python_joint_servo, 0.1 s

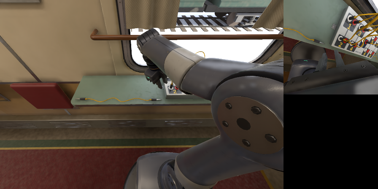R joints -21 9 89 -21 84 -18, 416 53 134, 11 -34 -94, 65 -69 32, 26. Torso joints 299. Base. Head 0 50. Camera 18 154 521, 65 0 -76, 0 -100 0
arm.servo_j([-0.367, 0.156, 1.552, -0.361, 1.464, -0.320])
arm.gripper.move(0.026)
torso.move(0.299)
base.move(0.000, 0.000, 0.000)
head.move(0.000, 0.865)

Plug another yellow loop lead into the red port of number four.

arm.servo_j([-0.438, 0.226, 1.502, -0.414, 1.552, -0.384])
